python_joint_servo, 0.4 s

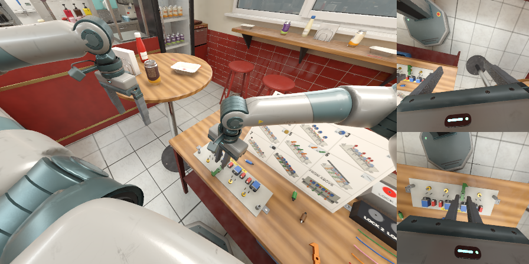R joints 97 4 -99 117 -88 79 -47, 404 88 89, 0 0 -100, 35 94 0, 23. L joints 12 101 4 134 110 -94 44, 348 450 230, 0 0 -100, 0 100 0, 128. Torso joints 710. Base. Camera 123 41 573, 59 32 -74, 48 -88 0
right.servo_j([1.688, 0.062, -1.729, 2.039, -1.537, 1.378, -0.821])
right.gripper.move(0.023)
left.servo_j([0.215, 1.767, 0.077, 2.346, 1.913, -1.641, 0.774])
left.gripper.move(0.128)
torso.move(0.710)
base.move(0.000, 0.000, 0.000)

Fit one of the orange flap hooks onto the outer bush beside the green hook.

right.servo_j([1.690, 0.059, -1.728, 2.039, -1.534, 1.380, -0.818])
left.servo_j([0.234, 1.758, 0.065, 2.347, 1.912, -1.651, 0.775])
base.move(-0.003, 0.003, -0.007)
